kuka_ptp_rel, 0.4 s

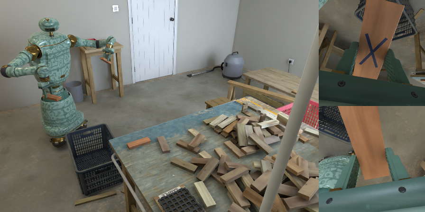R joints 63 76 -44 103 122 -119 63, 473 -457 120, 0 0 -100, 0 -100 0, 46. L joints 61 64 -32 104 144 -112 162, 489 290 189, -1 -59 -81, 100 0 -1, 46. Torso joints 202. Base. Camera 1923 -1610 935, -35 80 -48, 91 41 0

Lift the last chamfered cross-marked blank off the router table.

R: PTP_REL {A1 0.02, A2 -0.08, A3 -0.02, A4 -0.10, A5 -0.02, A6 -0.05, A7 -0.01}
R: GRIP(36.2)
L: PTP_REL {A1 0.05, A2 -0.07, A3 -0.05, A4 -0.09, A5 -0.02, A6 -0.05, A7 0.01}
L: GRIP(36.2)
SET_base({forward -52.1, left -77.2, turn_left 2.04})
